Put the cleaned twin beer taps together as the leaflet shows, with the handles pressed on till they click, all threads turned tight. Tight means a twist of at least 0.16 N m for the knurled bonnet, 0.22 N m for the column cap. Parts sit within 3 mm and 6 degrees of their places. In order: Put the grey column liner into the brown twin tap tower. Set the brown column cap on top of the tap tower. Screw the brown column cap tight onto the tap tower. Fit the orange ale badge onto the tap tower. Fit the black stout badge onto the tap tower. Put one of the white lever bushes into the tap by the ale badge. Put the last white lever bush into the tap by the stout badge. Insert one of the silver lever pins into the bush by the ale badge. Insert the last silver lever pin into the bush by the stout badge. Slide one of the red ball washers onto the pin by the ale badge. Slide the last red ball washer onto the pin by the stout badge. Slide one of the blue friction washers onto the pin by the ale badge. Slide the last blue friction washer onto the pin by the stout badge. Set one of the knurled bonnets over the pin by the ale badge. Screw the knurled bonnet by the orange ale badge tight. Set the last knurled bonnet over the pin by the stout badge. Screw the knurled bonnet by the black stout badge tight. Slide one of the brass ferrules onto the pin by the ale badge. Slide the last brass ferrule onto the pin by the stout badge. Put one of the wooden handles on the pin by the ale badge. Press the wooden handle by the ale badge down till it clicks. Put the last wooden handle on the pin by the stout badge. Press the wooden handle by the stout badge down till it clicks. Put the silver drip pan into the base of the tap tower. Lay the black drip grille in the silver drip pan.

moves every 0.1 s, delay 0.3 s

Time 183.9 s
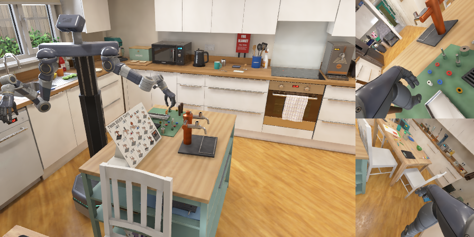C524 R242650595500600500521500402096t515488623i521606624m504606625r487607622l472604602e250657666 L481682724500600499410500545022t515472624i523435626m506435625r490460566l479461559e445618668

L490518528500494500500e499508523
L494516514500497499500e498507512
L498509505
L499503501501500500500
hold
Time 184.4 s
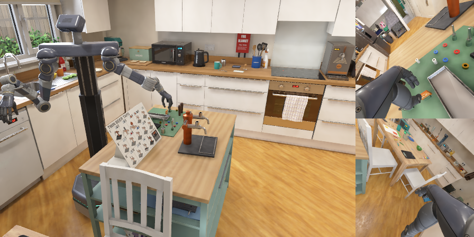C524 R242650595500600500521500402096t515488623i521606624m504606625r487607622l472604602e249657666 L475692742500600499405500532022t515472624i523435626m506435625r490460566l479461559e446622682

hold
L500506501
L500512501
L499515501
L499516500
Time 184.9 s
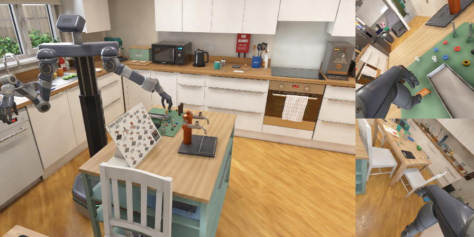C524 R242650595500600500521500402096t515488623i521606624m504606625r487607622l472604602e249657666 L475694742500600500405500532022t515472624i523435626m506435625r490460566l479461559e445623682

L499515500
L499512501e499502504
L499507501
hold
hold
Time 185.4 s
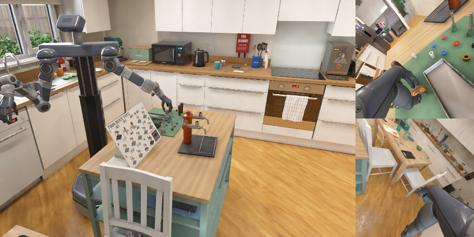C524 R242650595500600500521500402096t515488623i521606624m504606625r487607622l472604602e249657666 L474702742500600500405500532022t515472624i523435626m506435625r490460566l479461559e444626684

hold
Lt500495500i500506500m500505500
hold
Lt500495500i500507500m500505500
Lt500496500i500507500m500506500
Lt500496500i500507500m500505500
Lt500496500i500507499m500506500
